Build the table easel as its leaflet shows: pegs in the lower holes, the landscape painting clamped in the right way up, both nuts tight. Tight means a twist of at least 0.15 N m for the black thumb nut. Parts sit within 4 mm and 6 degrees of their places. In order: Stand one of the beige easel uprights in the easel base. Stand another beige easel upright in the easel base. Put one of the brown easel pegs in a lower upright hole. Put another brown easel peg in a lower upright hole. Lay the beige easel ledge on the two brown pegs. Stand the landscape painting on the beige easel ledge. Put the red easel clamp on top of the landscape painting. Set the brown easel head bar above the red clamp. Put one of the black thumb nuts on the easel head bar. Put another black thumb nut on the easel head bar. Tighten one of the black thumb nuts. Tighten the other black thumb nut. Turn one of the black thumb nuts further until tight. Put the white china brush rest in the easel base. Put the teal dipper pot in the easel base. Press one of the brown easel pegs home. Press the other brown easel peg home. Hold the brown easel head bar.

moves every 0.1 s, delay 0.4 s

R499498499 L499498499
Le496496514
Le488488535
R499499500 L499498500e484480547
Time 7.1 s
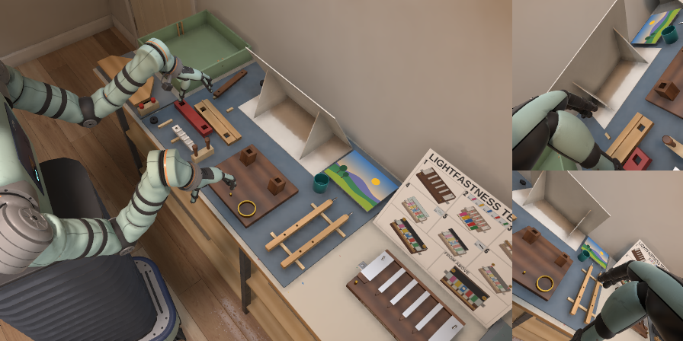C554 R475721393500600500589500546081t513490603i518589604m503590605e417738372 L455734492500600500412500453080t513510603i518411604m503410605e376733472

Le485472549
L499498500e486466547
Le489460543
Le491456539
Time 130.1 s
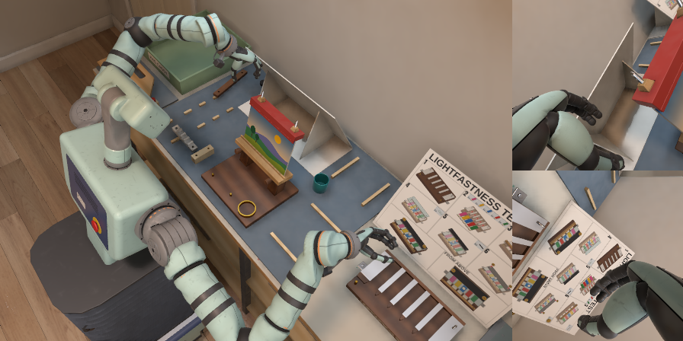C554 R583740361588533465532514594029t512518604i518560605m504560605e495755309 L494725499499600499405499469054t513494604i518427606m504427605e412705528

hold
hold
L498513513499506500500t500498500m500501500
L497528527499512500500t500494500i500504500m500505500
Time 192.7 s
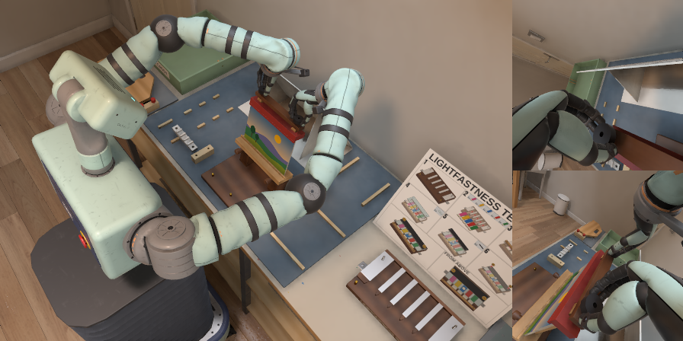C554 R531718452483598487441501581023t513522604i518558605m503558605e528698377 L508718482483598487520491403025t513480605i518442605m503442605e446665474

R498498500491551492500i500487496e507489479 L497498500491549493500t502471487i499521492m501511496
R498498500491554492500t502518494i500489497m501493498 L497498501490552492500t502474490i500519494m501510497
R499498500492555492500t501516495 L498498501490553492500t501477491i500517495m500509497
R499498500492555492500t501515495i499490497 L498498501490553493500t500480493i500515496m500507498e478544525
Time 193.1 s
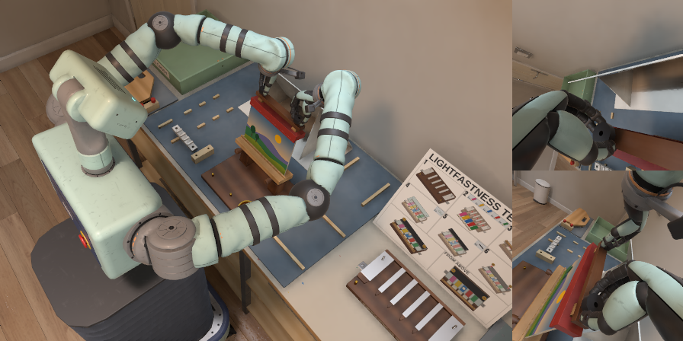C554 R531718452483598486470509595021t513524604i518557605m503558605e531697369 L508719482482598487488485402020t514476603i517442605m503443604e438669485

R499498500491555492500t501514496i499491498m500494498 L498499500490553493500t500483495i500512497m500506498
R500498500491555492500 L499499500490553492500t499486496i499511497m501505498
R500498500491554492500t502514496i499492498 L499499500490553492500t499488497i499509498
R499498499490554492500t502513497 L499499500490553493500t499489497i499508498m501504499
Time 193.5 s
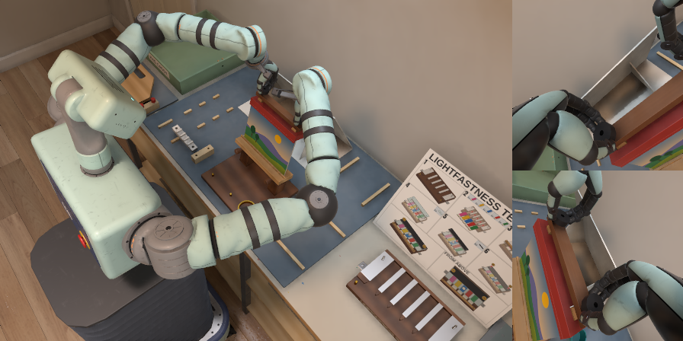C554 R531718453483598486559521578021t512523604i518556605m503558605e531685367 L508718482482598487415478452021t514476604i518442605m503443605e426685500

R500498498490554492500m501495499 L499498499490552493500
R500497498491549492500t501512497i500493498 L499498498490548494500i500509498
R500497499493541493500 L499499498492540495500t499487496i500510497m500505498
R499497498496524495500i500494499m500496499 L499499497496524496500i499511497m500506498
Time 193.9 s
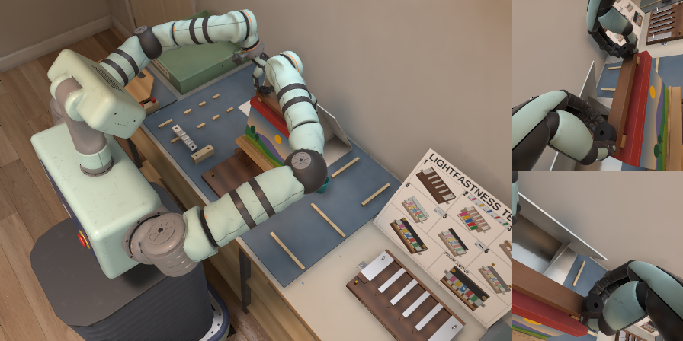C554 R531719453482597486598519504022t513523604i518556605m503557605e520669382 L508718482483598488406487531022t514477604i518442605m503443605e426698502

Rt501512497 L499498497t500486496
Rt501511497i499495498 Lt500487496m500505498
Rt501509497i499495498m500496498 Lt500488497i500508498m500504499
Rt501508498i499496499
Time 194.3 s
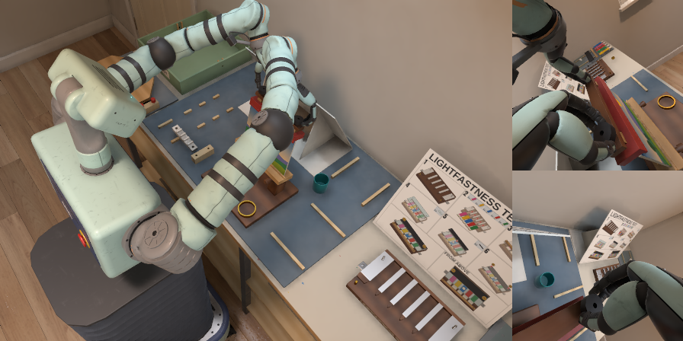C554 R531719453483598486584507447022t512522604i518556605m504557605e505666397 L508719483483598486438501578022t513477604i518442605m503443605e435699495

R500498499t501509498i499495499 Li500509498
Rt502514496i499492498m500495498
Rt502517495i500490497m500494498 L500497498
hold
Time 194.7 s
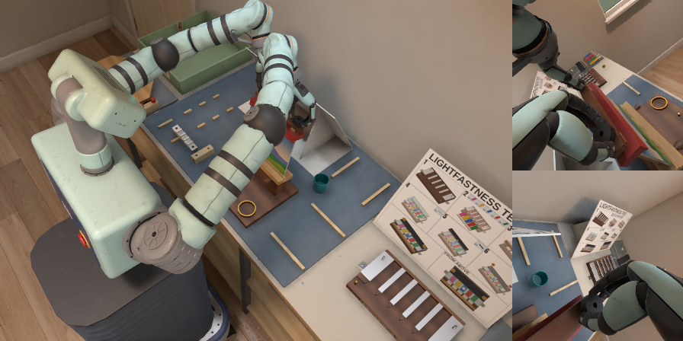C554 R531719453483598486584507447022t512522604i518557605m503558605e505666398 L507718482483598487439500579022t513478604i518442605m503443605e435699495

hold
hold
R499497498501499500500t501508498i499495499m500497499 L499498498500498500500t500494499i500504499m500502499
R499497498501497501500t500499500i499500500m500499500 L499498498501497501500t500499500i500500501m500501500
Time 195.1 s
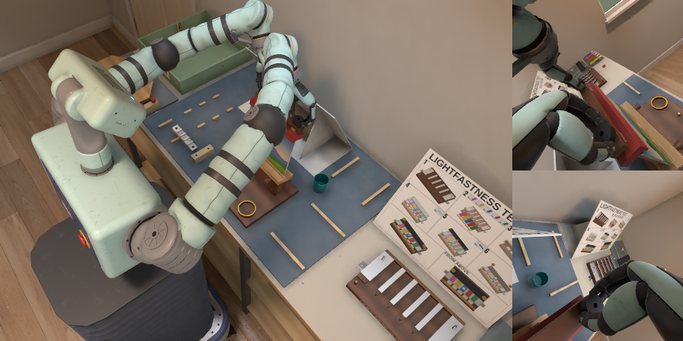C554 R531719453483598486584507447021t513523604i518556605m503558605e505666398 L508718482483598487438500579022t513478604i518443605m503443605e435699495

Ri500501500m500501500 L498498498501498500500t500501500i500499500m500499500
R499498498500496500500t500499500i500502500m500502500 L499498498501496500500t500501500i500498500m500498500
R499499498503484502500t500499500i500502500m500503500 L499498499503485502500t500502500m500497500
R499499498506470505500t500498500i500503500m500503500 L499498499505471505500t500502500i500497500m500497500
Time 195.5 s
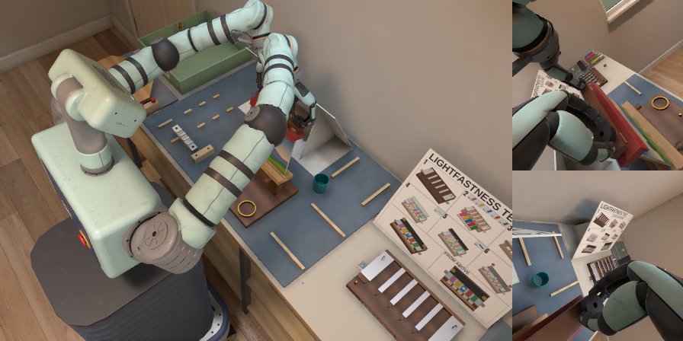C554 R531718453483598486586508449024t513521604i518557605m503558605e506666397 L508718482483598487436499577024t513479605i518442606m503443605e435699495

R499499498507457507500t500495500i500504500m500503500e537515465 L499498498507458506500t500504500i500496500m500496500
R499499498509449508500 L500498497509451506500e480490513
R499499498510446508500 L500498498509448507500i500499500m501498500
R500499497510446508500 L500498498509447507500
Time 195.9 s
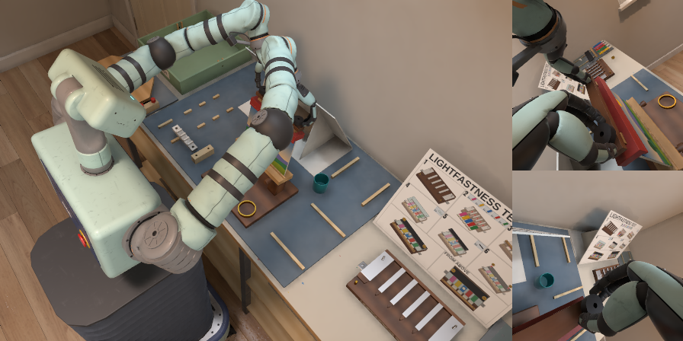C554 R531718453483598486595513472027t513520604i518560605m503561605e512665390 L508718482482598487420493560028t513481605i518440605m503440605e430699499

R500499497510445509500 L500498498509447507500
R500499498510445509500 L500498499509447507500e517467485
R500499499510445509500 L500498499509447507500
R500500499510446509500 L500498499509447507500
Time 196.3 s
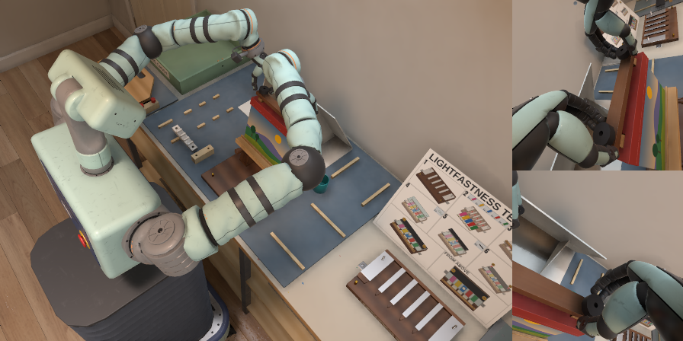C554 R531718453483598486584522550034t513516604i518563605m503563605e527678373 L508718482482598487403480485034t512484605i518437606m503437605e424690502

R499500499509446509500 L500498499510447507500
R499500499509446508500 L499498499510448508500
R498499499509451508500 L499498499509453507500
R498499500507459506500 L499497499507461506500
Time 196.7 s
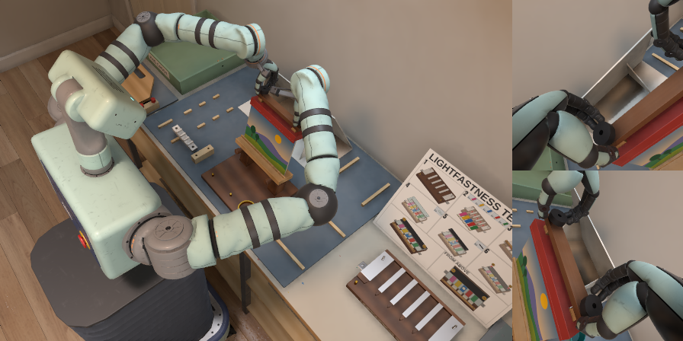C554 R531718452483598486504515599034t513516604i518563605m503563605e532694366 L508719482483598486457480412034t512484605i518437605m504437605e432675494

R498499500504476503500 L498497499504477503500
R497499500501492501500
R496498500500499500500
L498499498500500500500
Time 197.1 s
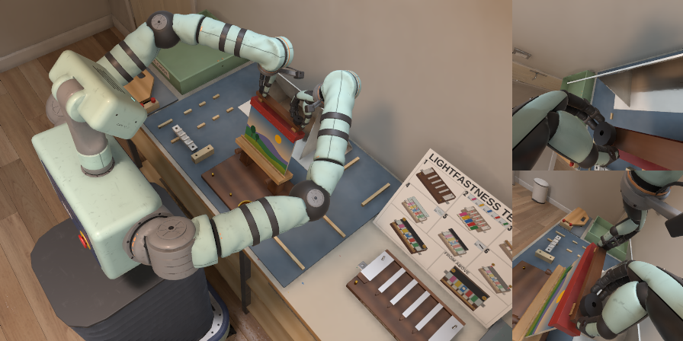C554 R532718452483598486444502583034t513516604i518563605m503563605e528698377 L508719482483598486517489402034t512484605i518437605m504437605e445666475

hold
R500499499t500503500i500497500m500497500 Lt500497500i500503500m500503500
R500499499500502499500t500506500i500495500m500495500 L499499500500502500500t500494500i500506500m500505500
R499499499499504499500i500495500m500495500 L499499500499503500500m500505500
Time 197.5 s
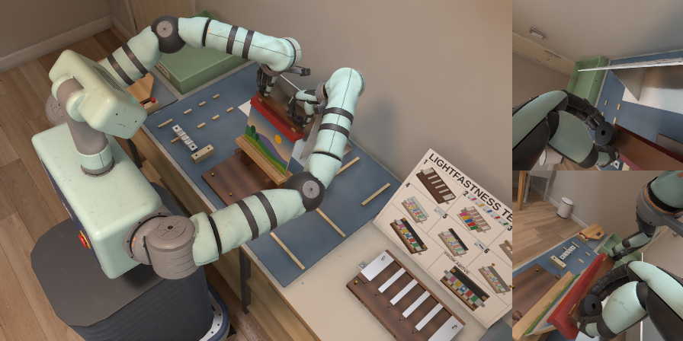C554 R531718452483598486438500578034t513516604i518563605m503563605e527698378 L508718482483598487523491403034t512484605i518437606m504437605e446665473

Rt500504500i500495500m500495500 Lt500498500i500503500
R499499499500501500500t501507499i500496499m500498499 L498499499500501500500t501491498i499506498m500502499
Rt502521493i499487496m501494497 Lt502482495i499512497m500504498
R499499499499503499500t504532486i499480492m501490496 L499500500500503499500t502478493i499514496m500506498
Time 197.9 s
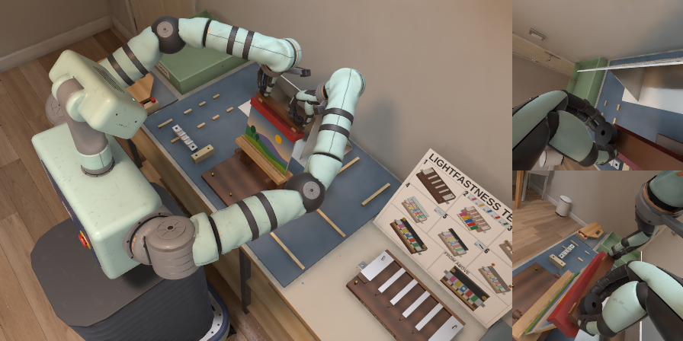C554 R532718452483598486441501581025t513520604i518558605m503558605e528698378 L508718482483598486521490403026t513480605i518441606m504441605e446665473

R498498499497516497500t503527489i499482494m501492497 L498500500497515498500t502480493i499514496m500505498
R498498500495531495500t503525490i499481493m500491497 L498499499494529496500t502480493i499516495m500507498e481512532
R498498500493543494500t503523492i499483495 L498499499492542494500t502478492i499518494m500508497
R498498500492551493500t503520494i499486496m500493498 L497499500491550492500t501477491i499519494m500509497
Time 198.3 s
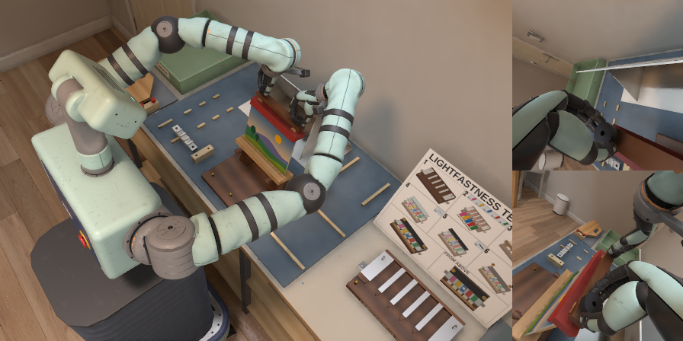C554 R532719452483598486443502582021t512523604i518557605m504556604e528698377 L509719482483598487519490402022t513477604i518442605m504443605e446666474

R498498500491554492500t503517495i499488497m500495499 L497499500490553492500t501477492m501508498
R498499501491555492500t503513496i499490497m500496499e498473499 L497499501490553492500t501479493i500517495m501507498
R499499500491555492500t503511497i499492498m500497499 L498499501490554492500t500481494i500515496m501506498
R499498500491555492500t503509498i499493498 L498499501490554492500t500483494i500513496m500505498
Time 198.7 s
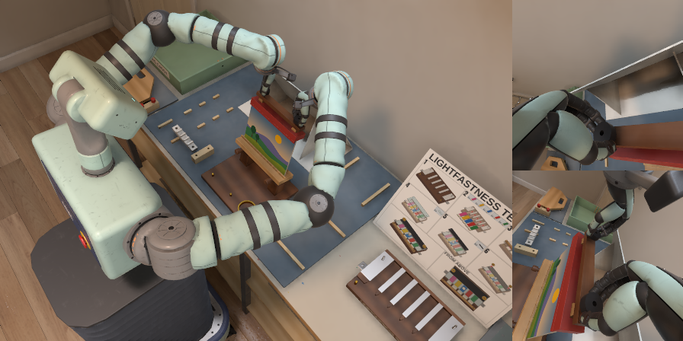C554 R532719452483598486511516598021t512523604i518557605m503556605e532695366 L508719481482598487451480415021t513477604i517442605m503443604e435673490

R499498500491555492500t502509498 L498499501490553492500t500485496i500511497m500504499
R500498500490555492500t502511497i499492498 L498499501490554492500t500487496i500510497
R500498499490555491500t502513497i499491498 L499499500490554493500t500488497
R500498499490554491500t502515496i500490497m501496499 L499499499490552493500i499509498m500504499
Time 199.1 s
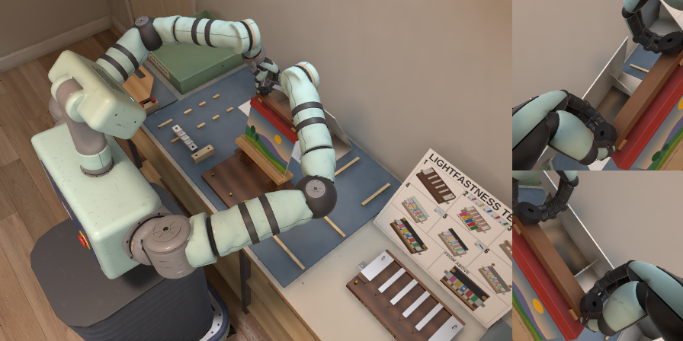C554 R531719453482597486581522554022t513522604i518557605m503556605e529681370 L508719482482598487404480481022t513477604i518442605m503443605e425689502

R500498499491549492500t502516495 L499499499491547493500
R499497498493541493500 L500499499493540494500t500487496i499510497
R499497498496524496500t502516496 L500499498496524496500
hold
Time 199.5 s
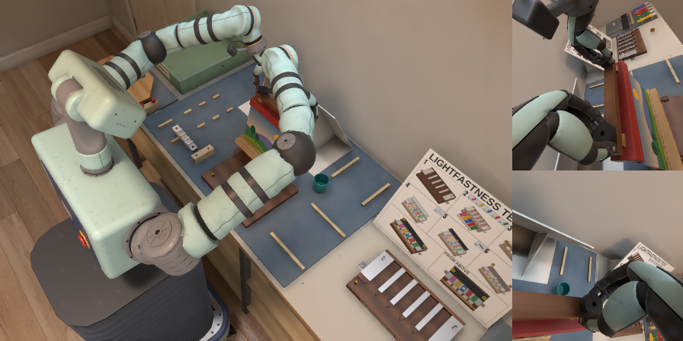C554 R532719453482597486597515482022t513522604i518557605m503556605e515667387 L508719482482597487414491551022t513478604i518442605m503443605e429699500

R499497498 Lt500485496i500512497m501505498
Rt503514496i499491498 Lt500482495i500513497m501506498
Lt501480494i500514496
Rt502510497i499494498m500498499 Lt501485496i499510497m500505498
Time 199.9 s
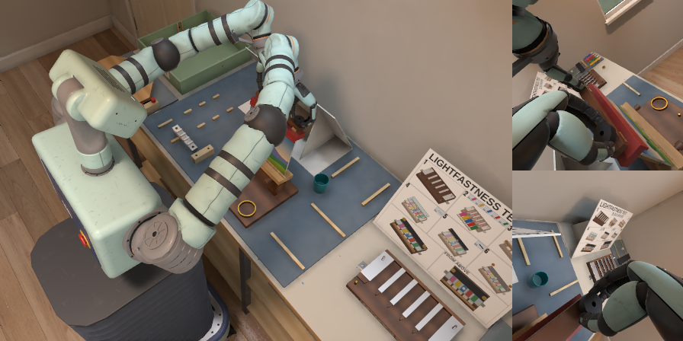C554 R532719453483598486583507445022t512522604i519557605m504556605e505666398 L508719482483598486440501580022t512478604i518442605m503443605e436699495

R500498499500498500500t500503499i500498499m500499499 L499498498501498500500t501495499i499503499m500502499
R499498499501497500500t500499500i500500499m500501500 L499498498501497501500t500501500i499499500m500499500
R499497498501498500500t500499500i500501500m500501500 Lt501501500i500499500m500499500
R499497498501496501500t500498500i500502500m500502500 L499499498501496500500t501502500i500498500m500498500
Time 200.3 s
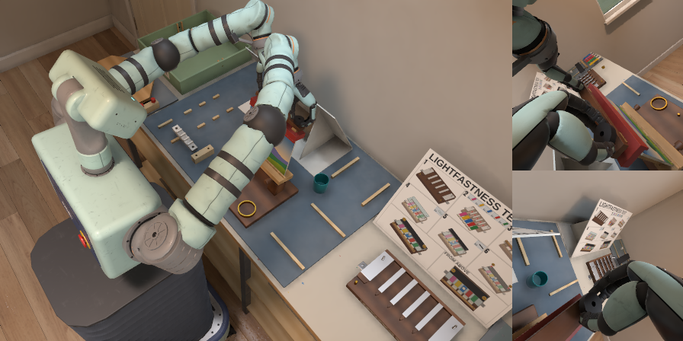C554 R532719453483598486584507446022t512522604i518557605m504556605e505666398 L508719482483598486439501580022t512478604i518443605m504443605e436699495

R499499498502484502500t500498500i500502500m500503500 L499499499503484502500t501502500i500498500m500498500
R499500498505470504500t500495500i500505500m500505500 L499498499505470504500t500504500i500496500m500496500
R499499498508457507500t500496500i500503500e538513464 L499498498507458506500t500503500
R499499498509449508500 L499498497509450507500i500499500e481490512
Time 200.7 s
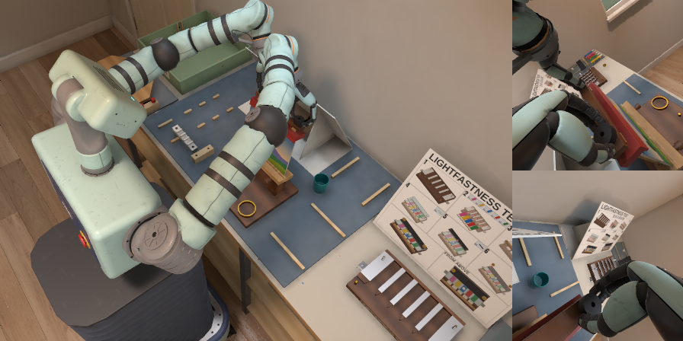C554 R532718453483598486586508450026t512520604i518559605m504558605e506666396 L508719482483598487436499576026t512480604i518441605m504441605e435699496

R499498497510446508500 L500498497510448507500t500501500m500499500
R499499497510445509500 L501498498509447507500m500499500
R500500498510445509500i499501500 L501498499509447507500t501501500
R501499499510446509500 L500498499509447507500i500499500
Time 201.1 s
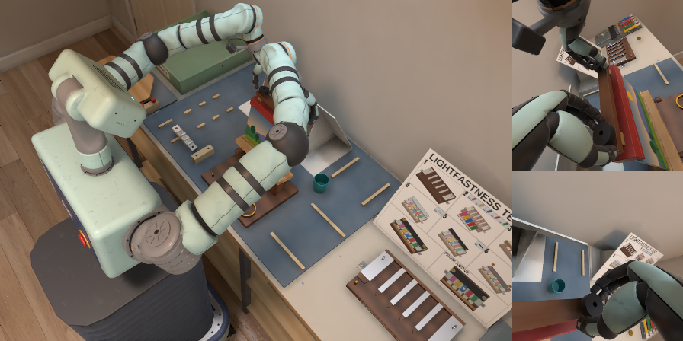C554 R531719453483598486598518510034t512516604i518563605m504563605e521670381 L508719482482598487404486526033t512483604i518437605m504438605e425697502

R500499499509445509500 L500498499509446507500
R499500498509445509500 L500498499510446507500
R499500498510446509500 L499498499510447508500
R499499499510446509500 L499498499510448508500
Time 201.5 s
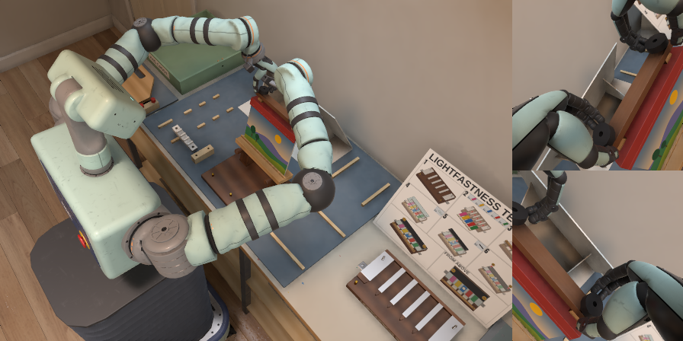C554 R531718453483598486555521581035t512515604i518563605m504563605e531686367 L508719482482597486418478447034t513484604i518437605m504437605e427683500

R499499500509451507500 L499497499509452507500
R498500500507459506500 L499497499508460506500
R497499500504476503500 L498497499505477503500
hold
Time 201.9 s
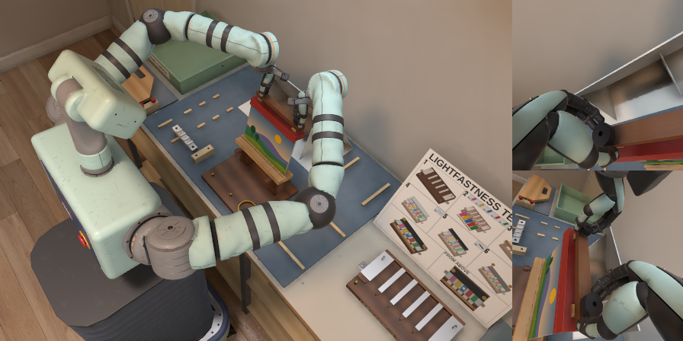C554 R532718452483598486474509596035t512515604i517563605m504563605e531697370 L508719482483597486486484402034t513484604i518437605m504437605e439668484

R497498500500499500500 L497498499500499500500
hold
hold
hold
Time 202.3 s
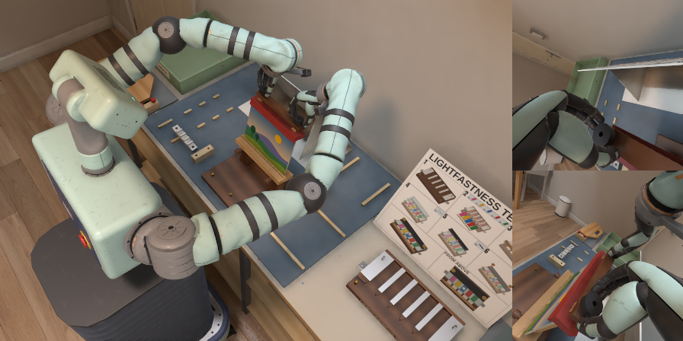C554 R532718452483598487439500579035t512515604i517563605m504563605e528698378 L508719482483598487524491403034t513484604i518437605m504437605e447665472

L499499499
hold
L498499499
hold
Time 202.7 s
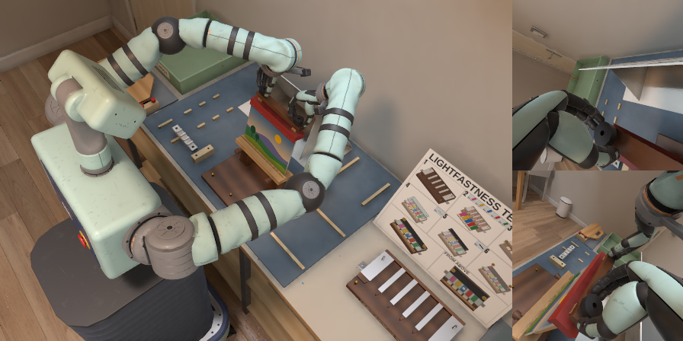C554 R532718452483598487439500579035t512515604i517563605m504563605e527698378 L508719482483598487524491403034t513484604i518437605m504437605e447665472

L498499500
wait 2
R498499499499501499500t501505500i500496500m500495500 L498498500499502500500t500495500i500505500m500505500
R498499499499503499500 L498498500499503499500
Ri500496500m500495500 Li500505500m500505500
R497499500t500504500i500496500m500496500 L498499500500501500500t500496500i500504500m500504500
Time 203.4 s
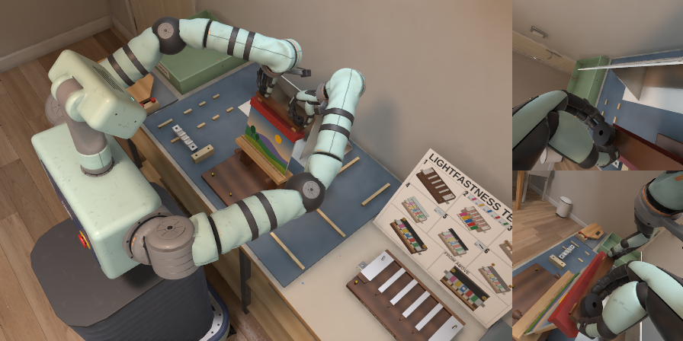C554 R532718452483598487439500579035t512515604i517563605m504563605e527698378 L508719482483598487524491403034t513484604i518437605m504437605e447665472

Ri500496500 L498499499t500490498i499507498m500503499
R498499499499503499500t501514496i500492498m500496498 L498499499499503500500t502476492i499516495m500507497
R499498499497516497500t503528489i500484494m500491496 L498499499497515498500t504467485i499522491m500511495e492507517
R499498499495531495500t504533485i499480492m500489495 L498499499495529496500t503471488i499520493m500509497
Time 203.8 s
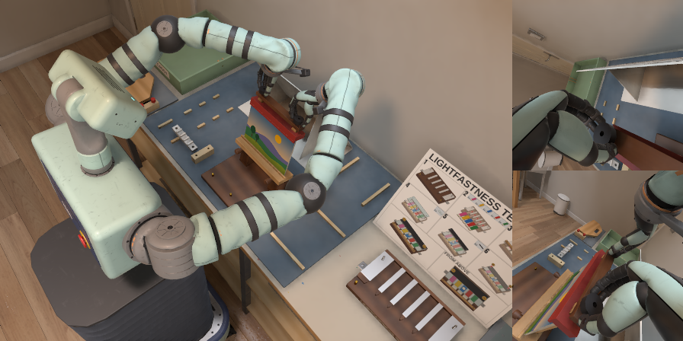C554 R532719452483598486441501581026t513520604i517559605m504558605e528698377 L508719482483598486522490403025t513480604i518441605m504442605e446665473

R498498500493543494500t503529488i499482494 L498498500492541494500t503473489
R498498500492551493500m501488496e507488480 L497498500490549492500t502476491i500518494
R498498500491554492500t503525491i500484495m501489497 L497498500490553491500t501480493i501515495m501506498
R498498501491554492500t502521493i499487496m501490497 L498498501490553492500t500484495i501513497m501504499
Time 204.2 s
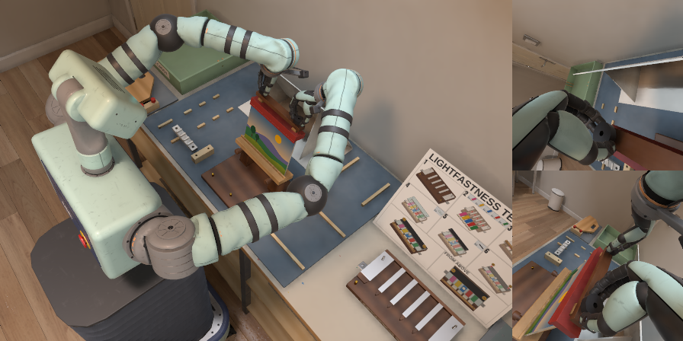C554 R532719452484598486462507592020t513523604i518556604m503557605e530698372 L508719482482597487498486401020t513476604i517443605m503444604e442667480

R499498501491555492500t502517495i499490497m500493498 L498499501490553492500t500487496i500510497m501503499
R499498500491555492500t501513496i499493498m500494498 L498499501490553492500t499490497i499509498
R499498499491555492500t501511497i500495498m500495498 L498498500490553492500t499492498i499507498m500502499
R500498499491555491500t501509498i500496499 L498498500490553492500t499492498
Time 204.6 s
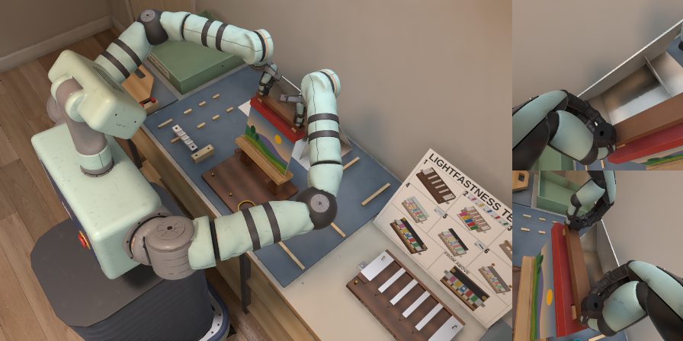C554 R531719452483597485531520593020t513523604i518556605m503557605e532688366 L508719481482597486435478427020t514477604i518443605m503444605e429680498

R500498499490555491500 L499499500490553492500t499491498i500508498
R500498499490554491500t501513496i499493498m501494498 L499499500490553492500t500488497i500510498m500504499
R500497499492549492500t501517495i499491498 L499499499491548493500t500486496i499512497m500505499
R500497498493540493500t501518495m500494498 L500499498492540494500t500486496
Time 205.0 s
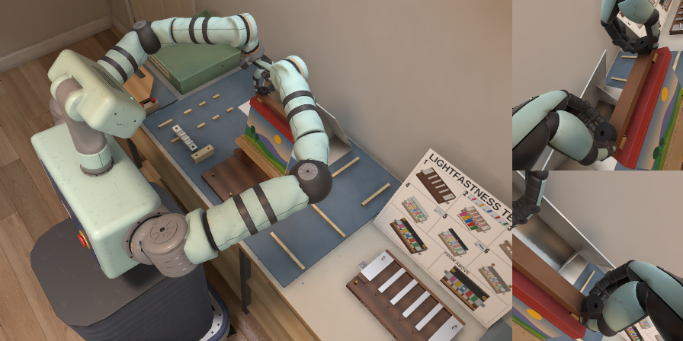C554 R531719453483597486595520525022t513522604i518556605m503556605e523672377 L507719482482598487402484511022t513478604i518442605m503444605e424695503

R499497498496523495500t501520494i500490497m500493498 L500498497496523497500t500487496
R499497498499508498500t501519494 L499498497499508499500t500489497i500511497
R499497497t501517495 Li500510497m501504498
Rt501515496i499492498 Lt500490498m501503499
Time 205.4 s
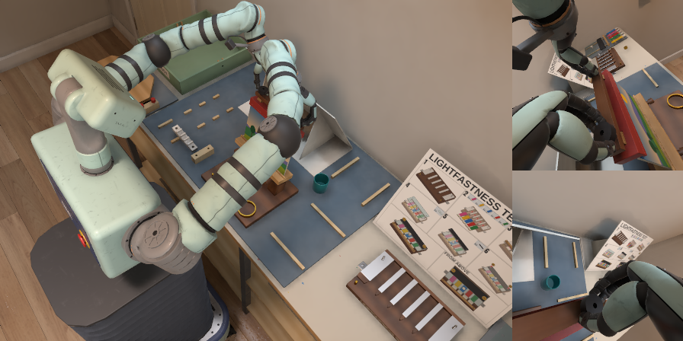C554 R531719453482597486590510458022t513522604i517556605m504556605e507666396 L507719483483598486428497569021t513477604i518442605m503444605e433699496

Rt501514496i499493498m500493497 Li499509498
Rt501512497i499494499m500494498 Lt500489497
Rt501511497i500495498m501495498
Rt500510497
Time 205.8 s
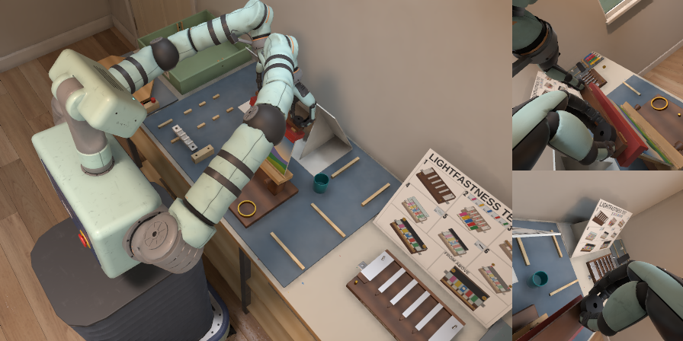C554 R531719453483598486584507446021t513522604i518556605m503556605e505666398 L507719482483598486438501579021t513478604i518443605m503444605e435699495

Rt500509498i500496499 L499497498t500490498i500508498m500503499
Rt500511497i499495499m500495498
Rt501515496i499492498m500493498 Lt500491498
Rt501516496 Li500507498m500502499
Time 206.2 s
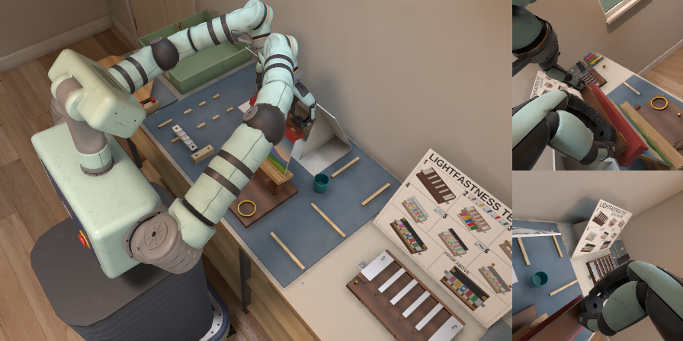C554 R531719453483598486584507446022t513522604i518556605m504557605e505666398 L508719482483598486438501579022t513478604i517443605m504444605e435699495

R499498498500499500500t500508498i500496499m500497499 L499498499501499500500t500496499i500504499m500501500
R499497498501497500500t500499500i500501500m501500500 L499498499501497500500t500499500i499500500m500501500
R499497498501497500500m500501500 L499498498500497500500t500501500i500499500m500499500
Rt500498500i500502500m500502500 Lt500502500i500498500m500498500
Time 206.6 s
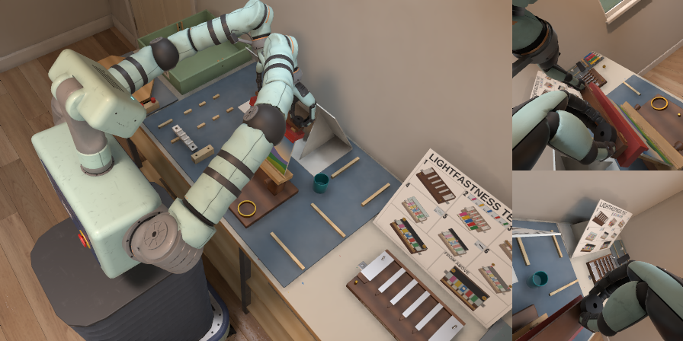C554 R531719453483598486584507446022t513522604i518556605m504557606e505666398 L508719482483598486438500578022t512478605i518442605m503444605e435699495

R499499498501491501500t500498500i500502500m500502500 L499498498502491502500t500502500i500498500m500497500
R499499498504476504500t500497500i500503500m500503500 L499498499504477504500t500503500i500497500m500497500
R499499498506463506500t500496500i500504500m500504499e534508467 L499498499506464505500t500504500i500496500m500496500e481502514
R499499498508453507500 L499498498508454507500i500497500
